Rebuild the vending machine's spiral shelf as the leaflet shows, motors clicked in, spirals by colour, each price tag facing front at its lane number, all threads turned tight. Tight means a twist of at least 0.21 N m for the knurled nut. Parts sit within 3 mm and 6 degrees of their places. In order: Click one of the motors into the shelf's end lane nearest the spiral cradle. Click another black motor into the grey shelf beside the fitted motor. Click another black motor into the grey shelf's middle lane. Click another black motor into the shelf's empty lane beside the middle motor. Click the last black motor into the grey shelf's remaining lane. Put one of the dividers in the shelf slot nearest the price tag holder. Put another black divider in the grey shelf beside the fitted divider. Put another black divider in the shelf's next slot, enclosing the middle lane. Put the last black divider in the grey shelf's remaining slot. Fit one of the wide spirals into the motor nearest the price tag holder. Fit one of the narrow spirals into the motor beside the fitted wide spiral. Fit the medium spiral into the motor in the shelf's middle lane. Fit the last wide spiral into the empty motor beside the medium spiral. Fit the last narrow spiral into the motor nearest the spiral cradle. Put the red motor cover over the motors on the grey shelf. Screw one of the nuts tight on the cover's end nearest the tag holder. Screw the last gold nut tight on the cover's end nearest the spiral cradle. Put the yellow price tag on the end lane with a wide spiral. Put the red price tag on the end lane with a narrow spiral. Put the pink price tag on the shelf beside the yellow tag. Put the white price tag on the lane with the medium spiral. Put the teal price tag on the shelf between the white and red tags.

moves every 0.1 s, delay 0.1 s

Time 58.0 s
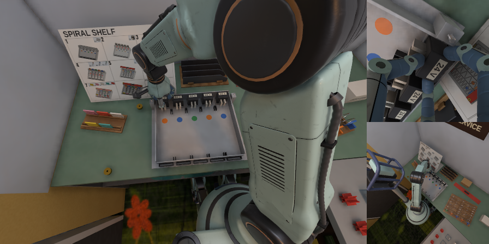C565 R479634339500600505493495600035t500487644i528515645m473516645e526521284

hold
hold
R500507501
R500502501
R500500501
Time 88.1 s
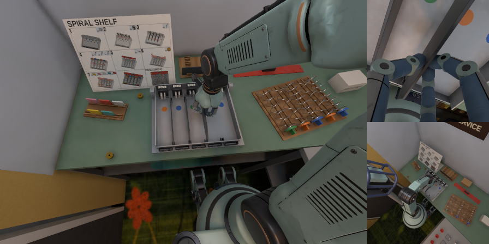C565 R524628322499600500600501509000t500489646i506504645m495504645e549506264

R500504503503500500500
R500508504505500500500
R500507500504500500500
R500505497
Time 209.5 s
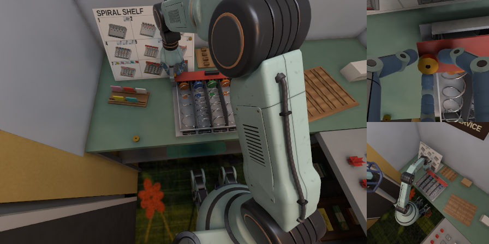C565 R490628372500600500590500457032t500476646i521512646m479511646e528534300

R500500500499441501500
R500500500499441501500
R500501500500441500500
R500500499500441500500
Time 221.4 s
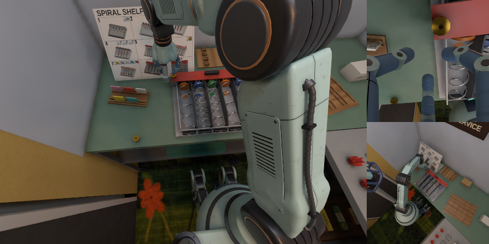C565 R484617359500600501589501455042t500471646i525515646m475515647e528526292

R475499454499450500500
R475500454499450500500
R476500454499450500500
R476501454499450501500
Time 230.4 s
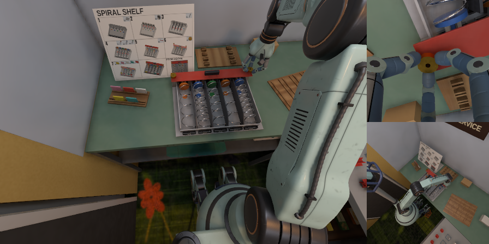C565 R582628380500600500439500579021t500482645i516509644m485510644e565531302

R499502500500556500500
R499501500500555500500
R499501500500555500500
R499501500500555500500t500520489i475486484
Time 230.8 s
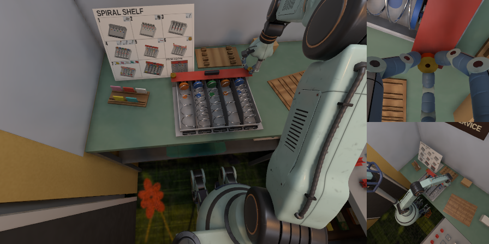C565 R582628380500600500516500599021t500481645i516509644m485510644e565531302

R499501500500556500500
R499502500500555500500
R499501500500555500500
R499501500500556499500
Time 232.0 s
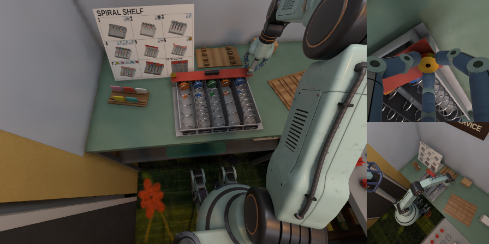C565 R582628380500600501548500412021t500482644i516509645m485510644e565531302

R500502500499532500500
hold
R500501500
R500501500500500500500
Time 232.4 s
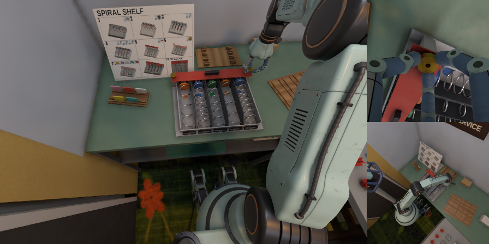C565 R582628380500600500500500400021t500482644i516510645m485509644e565531302

hold
hold
R500501500500498500500t500515492i480489488m520487487
R500500499500497500500t500505498i493496497m507495497
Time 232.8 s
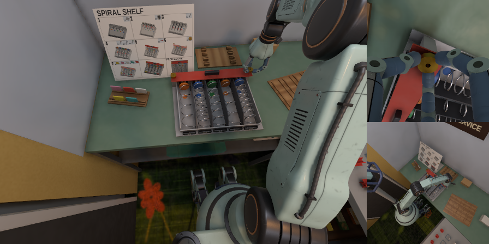C565 R582628380500600500500500400021t500482644i516510645m485509644e565531302

R500500499500496500500t500499500i501500500m499501500
R500501500499492500500t500497500i503502500m498502500
R500501500499473501500t500497500i503502500m498502500
R500501500500452501500
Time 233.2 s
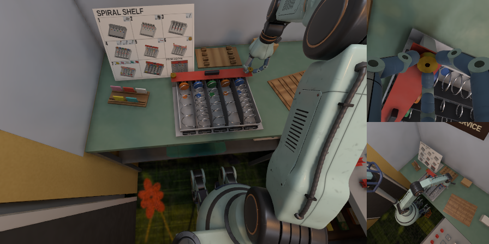C565 R582628380500600500507500400025t500479645i518511645m483510645e565531302

R501500500501442501500m499501500
R500499500500441500500t500499500i502501500m497502500
R500499500500441500500t500498501i503501501m496502501
R500500500500441501500t500497501i503501501m496502501
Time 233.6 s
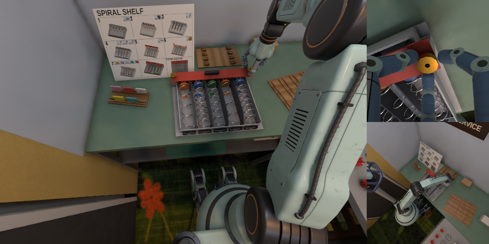C565 R582628380500600500582500443031t500476645i520512645m480512645e565531302

R500500500500441501500t500497501i503501501m497501501
R500500500500441501500m498501501
R500500500500442501500t500498501
R500500500500441500500
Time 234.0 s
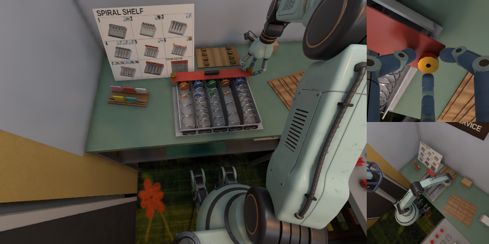C565 R582628380500600500599500517037t500474646i523513646m477513646e565531302

R500500500500441500500
R500500500500442501500
R500500500500441501500
R500500500500441500500
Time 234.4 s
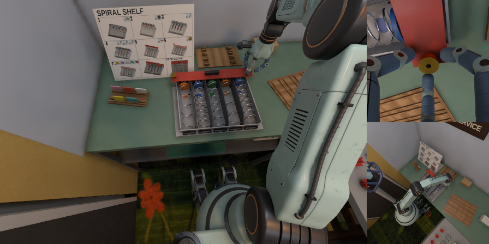C565 R582628380500600500540500592039t500472647i524513646m477514646e565531302

R500500500500441500500
R500500500500441501500
R500500500500442501500
R500500500500442500500
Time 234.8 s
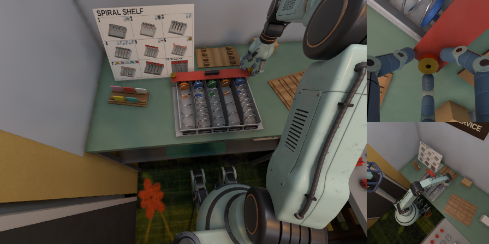C565 R582628380500600500464500593039t500472647i524513646m477514646e565531302

R500500500500441500500
R500500500500441500500
R500500500500441500500
R500500500500441501500
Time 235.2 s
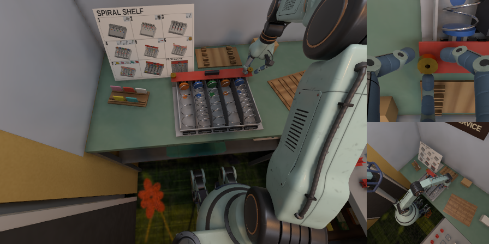C565 R582628380500600500405500532039t500472647i524513646m477514646e565531302

R500500500500441501500
R500500500500442500500
R500500500500441500500
R500500500500445500500t500506499i497498500m504498500
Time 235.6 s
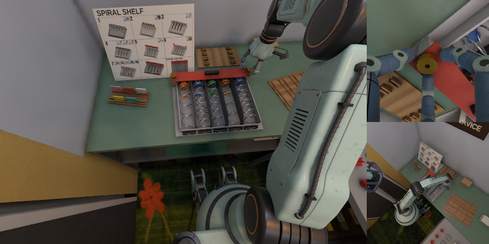C565 R582628380500600500415500447039t500472647i524513646m477514646e565531302

R500500500500466500500
R500500500500487500500t500505500i496498501m504497500
Rt500504500i496499500m504497500
Ri496498500
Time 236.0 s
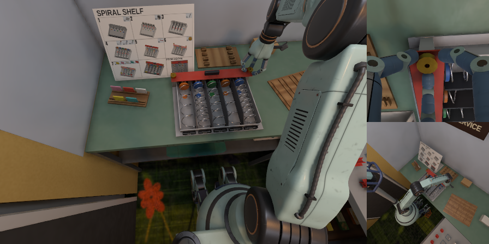C565 R582628380500600500454500411029t500478646i520511647m481511646e565531302

Rt500502499i497498499m503498499
Rt500508497i490494495m510494495
Rt500508496m511494494
Rt500508496i491495495
Rt500509496i490494495m511494494
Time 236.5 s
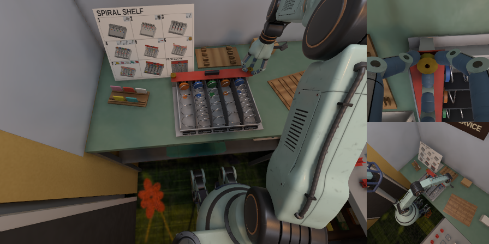C565 R582628380500600500454500411022t500480646i516509645m484510646e565531302

Rm511493494
Rt500510495i489494494m512492493
hold
R500499500500504500500
R500499500500523500500t500511496i488493494m513492493
R500499500500544500500t500511495i487493493m514491492
R500499500500553500500t500512494i486492492m515490491
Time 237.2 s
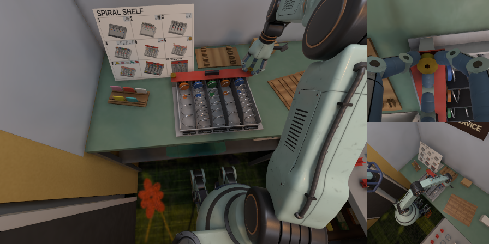C565 R582628380500600500434500425022t500481646i516509645m484510645e565531302

R500499500500555499500t500514493i484491491m517489490
R500499500500556499500t500515493i482490490m519488489
R500499500500555500500t500516493i481489489m519487488
R500499499500555500500t500516492i481490489
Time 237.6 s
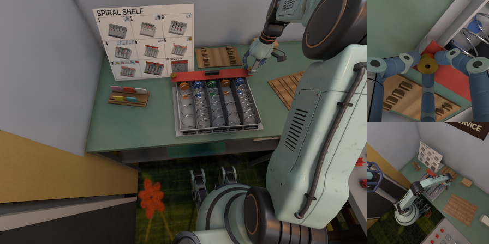C565 R582628380500600500400500497021t500481645i516509645m484510645e565531302

R500499499500556499500
R500499500500556499500t500515493i482490490m518488489
R500499500500555500500
R500499499500554500500
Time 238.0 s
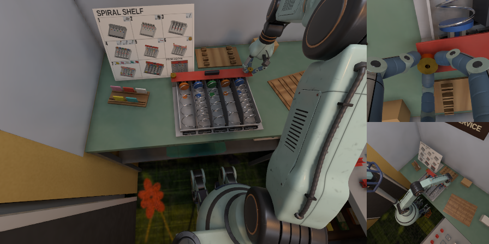C565 R582628380500600500430500572021t500481645i516509645m484510645e565531302

R500499499500555500500t500514493i483491490m517488489
R500499499500555500500
R500499499500556499500t500513494i484491491m516488490
R500499499500556499500
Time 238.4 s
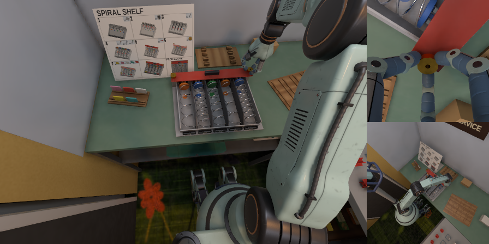C565 R582628380500600500505500600021t500481645i516509645m484510645e565531302

R500499499500556500500
R500499499500554500500
R500500499500555500500
R500500499500556500500
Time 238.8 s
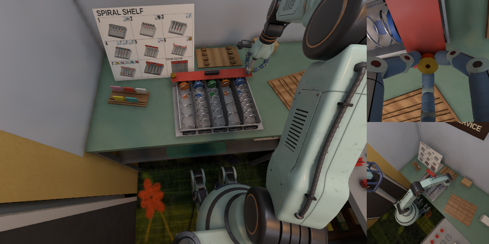C565 R582628380500600500570500571021t500481646i516509645m484510645e565531302

R500499499500555499500
R500499499500555499500
R500499499500555500500
R500499499500555500500i484492491m515489491
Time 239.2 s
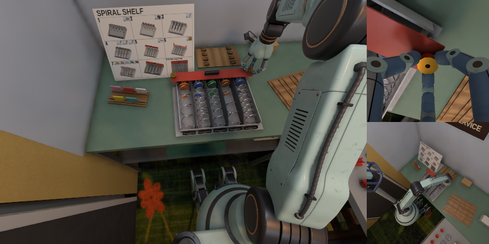C565 R582628380500600500600500496022t500481646i516509645m484510645e565531302

R499500499500555500500
R499500500500555499500
R500499500499555499500
R500499499500555500500
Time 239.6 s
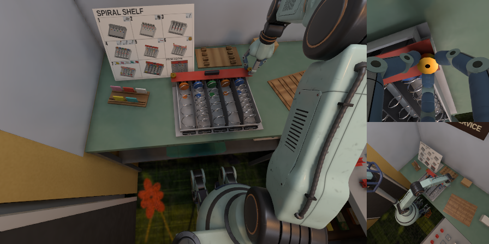C565 R582628380500600500565500424022t500481646i516509645m484509645e565531302

R500500499500551500500
R500499500500533500500
hold
Rt500511495i488493494m512491493
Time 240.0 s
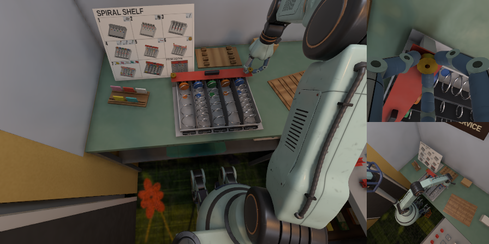C565 R582628380500600500502500400022t500481646i516509645m484509645e565531302

Rt500508496i491495496m509492495
hold
hold
Rt500509496i490495495m510492494
R499499500
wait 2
Rt500505498i495497497m505496497
R500499500500498500500t500499500i499500500m500500501
R500499500500497500500t500498500i502501500m498501500
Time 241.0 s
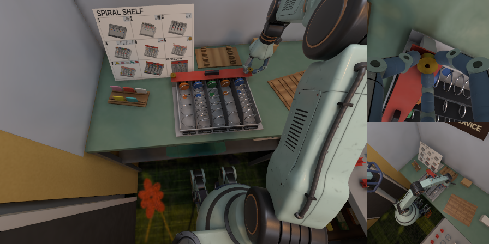C565 R582628380500600500501500400023t500480646i517510645m483509646e565531302

R500499500500492500500t500496500i503502500m497502500
R499500500500473500500
R500500500500453500500m498501500
R500500500500443500500t500498500i502501500m498501500
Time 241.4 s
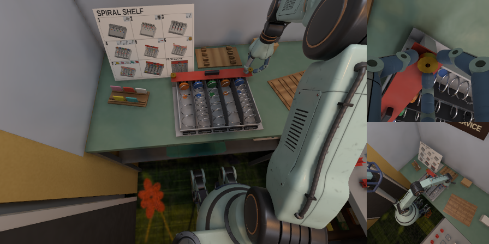C565 R582628380500600500521500402029t500477646i519511645m481511646e565531302

R500500500500442501500m498501500
R500500500500442501500i502501501
R500500500500441500500t500499501i502501501
R500500500500441500500m499501501
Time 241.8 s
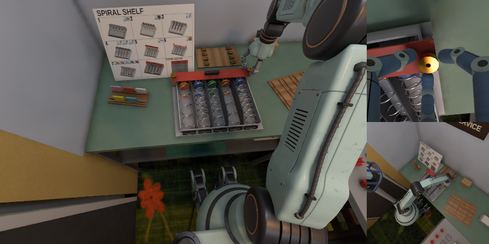C565 R582628380500600500592500462034t500475646i521512646m478512646e565531302

R500500500500441501500
R500500500500441501500
R500500500500442500500
R500500500500441500500
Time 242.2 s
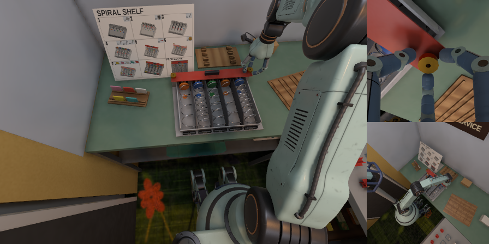C565 R582628380500600500588500548036t500474647i522513646m477513647e565531302

R500500500500442501500
R500500500500442501500
R500500500500441500500
R500500500500441500500
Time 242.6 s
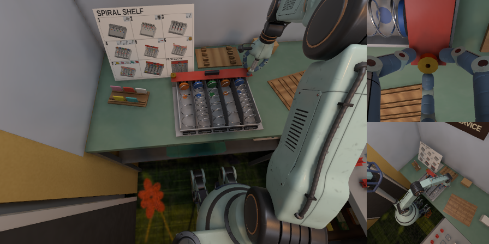C565 R582628380500600500530500595036t500474647i522513646m477513647e565531302

R500500500500441500500
R500500500500441500500
R500500500499442501500
R500500500499442501500
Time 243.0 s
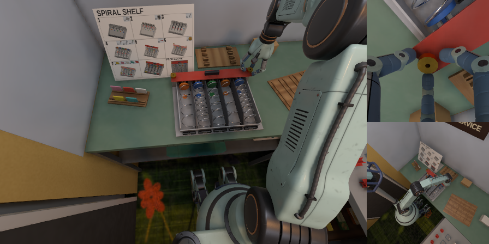C565 R582628380500600500445500584036t500474647i522513646m477513647e565531302

R500500500500442500500
R500500500501441500500
R500500500500441501500
R500500500500442501500
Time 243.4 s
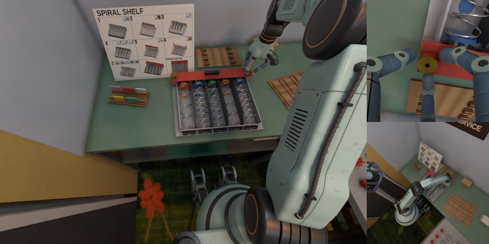C565 R582628380500600500400500499036t500474647i522513646m477513647e565531302

R500500500500442500500
R500500500500441500500
R500500500500445500500t500506500i496498501m505497500
R500500500500466500500i496498501
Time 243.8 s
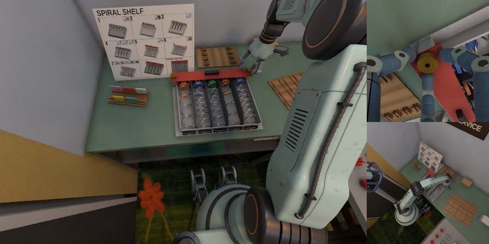C565 R582628380500600500429500430036t500474647i522513646m477513647e565531302

R500500500500488500500t500506500i495497500m505497500
Rt500504499i495497498m505497498
Rt500507497i491495496m509495496
Rt500502500i498499500m501499500
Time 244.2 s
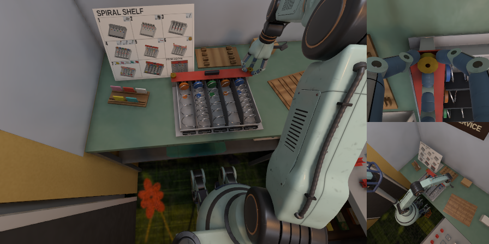C565 R582628380500600500453500412024t500480647i517510646m483510646e565531302

Rt500501500i499499500
Rm501499500
Rt500502499
Ri498499499m502499499
Rt500503499
hold
R500501500i497498499m502499499
hold
Rt500503498m503498499
hold
Ri497498499
R500500499500512500500t500504499
R500500499500534500500
R500501500500550500500i496498499
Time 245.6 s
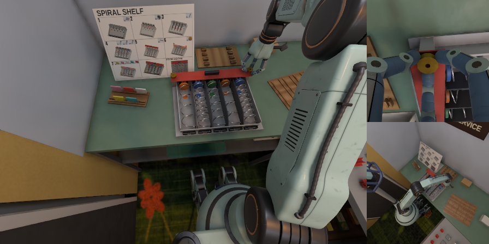C565 R582628380500600500441500420024t500480647i517509647m483510647e565531302

R500501500500554500500
R500500500500555499500m503498498
R500500500500554499500t500505498m503497498
R500501500500554500500m504497498
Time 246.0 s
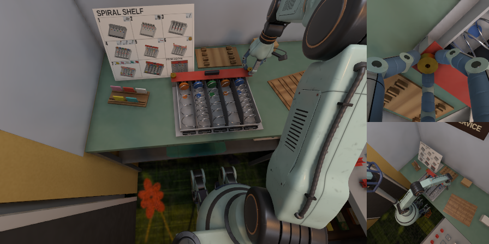C565 R582628380500600500403500478024t500480647i517510647m483510647e565531302

R500501500500555500500i496498498
R500500500500555499500
R499500500500555499500i495498498
R499500500500556500500
